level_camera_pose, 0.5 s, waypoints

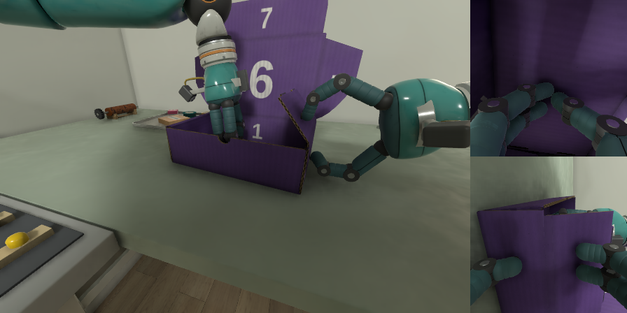R 105 84 250, -86 31 41, -28 -95 13, 50, tips 0 -34 131, 12 33 132, -12 33 132. L 3 133 315, 19 98 -8, 31 2 95, 0, tips 0 11 146, 12 -3 146, -12 -8 147. Base. Head 13 25. Camera 954, 0 42 91, 100 0 0
R526521313414531541472405513050t500500500i500500500m500500500 L501533329519598492531502595000t500500500i500500500m500500500 B500500500 E500500

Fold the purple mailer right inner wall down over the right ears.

R525521313419545539459411519051t500499500i500500499m500500499 L501535329519598491531503595008t500503502i500492504
